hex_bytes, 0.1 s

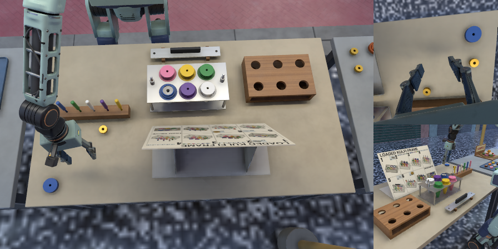R -345 927 200, 3 99 -17, -98 -1 -22, 69. Base. Camera 1022, 1 95 32, 100 -1 0

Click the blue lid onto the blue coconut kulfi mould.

86B91684B7F481B872802800800800
